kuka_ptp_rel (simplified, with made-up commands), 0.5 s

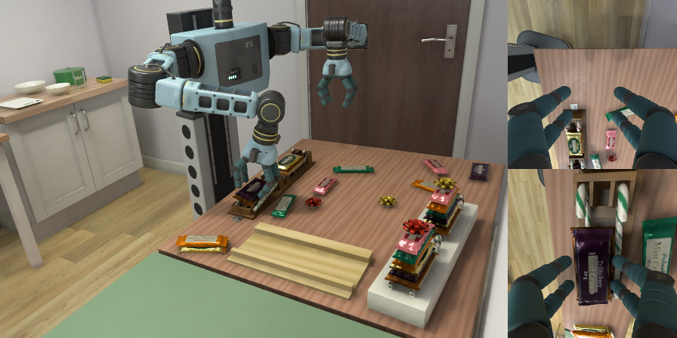R joints 91 51 -103 94 -86 94 -156, 450 -282 54, -25 -13 -96, 91 30 -28, 50, tips 18 -33 131, 19 33 131, -19 32 131, -19 -33 131. L joints 85 46 -74 118 -87 103 86, 403 140 170, 0 0 -100, 97 24 0, 53, tips 18 34 131, 19 -35 131, -19 -35 131, -19 34 131. Torso joints 643. Base. Camera 1193 -928 544, -69 60 -41, 68 72 -8

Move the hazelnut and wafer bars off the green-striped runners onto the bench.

R: GRIP(40.4)
R: SET_thumb({thumb_x 0.0, thumb_y 4.6, thumb_z 0.0})
R: SET_index({index_x 0.0, index_y -5.5, index_z -0.5})
R: SET_middle({middle_x 0.0, middle_y -5.1, middle_z 0.0})
R: SET_ring({ring_x 0.0, ring_y 5.3, ring_z 0.0})
L: GRIP(53.2)
